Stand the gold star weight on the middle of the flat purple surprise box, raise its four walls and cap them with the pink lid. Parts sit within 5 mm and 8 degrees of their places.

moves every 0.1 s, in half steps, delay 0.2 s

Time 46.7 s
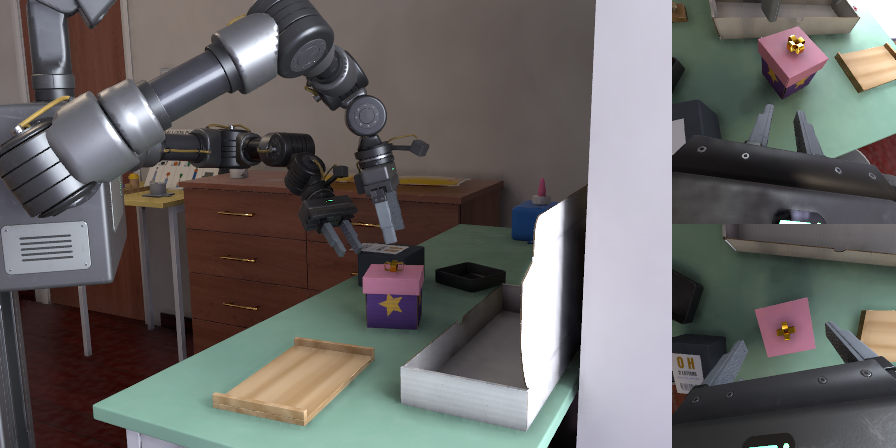C511 R525565554523597495480500402109e483480504 L505579583542564436417500445030e435533674

hold
hold
hold
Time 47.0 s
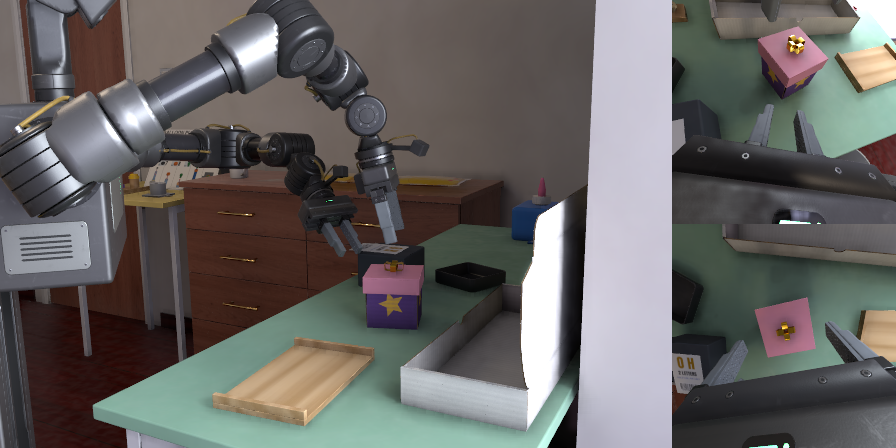C511 R525565554523597495480500402109e483480504 L505579583542564436417500445030e435533674

done
